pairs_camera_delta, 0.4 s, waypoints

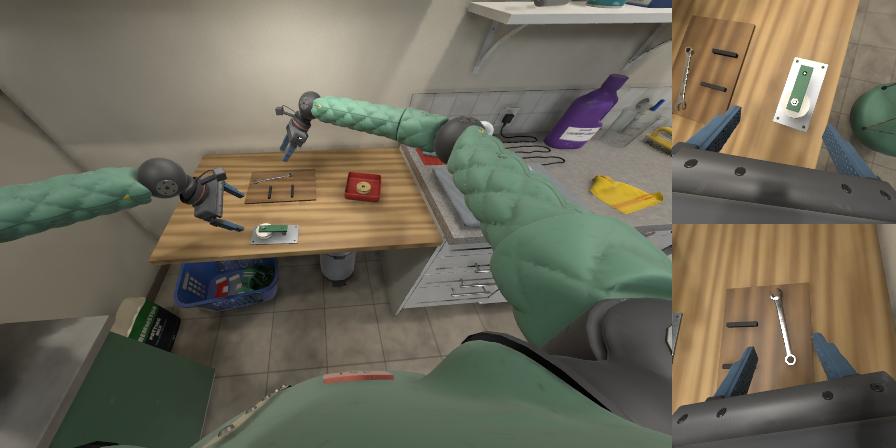R -207 -284 896, -57 63 52, -26 -75 61, 70. L -290 -39 671, 44 30 85, 16 90 -40, 104. Base. Camera 627, 0 -64 -77

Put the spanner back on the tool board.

R: position x=+1 y=-1 z=-1 rotation rx=-0.1 ry=+0.0 rz=-0.1 | L: position x=+0 y=+0 z=+0 | base forward=+0 left=+0 turn_left=+0.0
